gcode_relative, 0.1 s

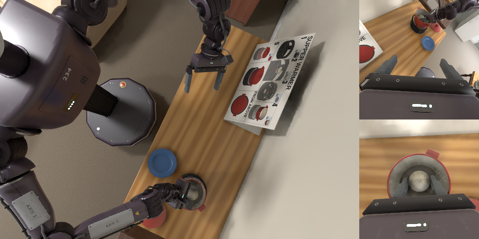R 642 -169 94, 59 6 -81, 10 -99 0, 54. L 470 221 313, 20 -70 -68, -74 -57 36, 110. Camera 480 19 1099, -4 8 -100, 89 46 0

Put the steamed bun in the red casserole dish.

T1 G91 G1 X0.3 Y-0.1 Z-2.2 A0.0 B0.0 C0.0 S51.3
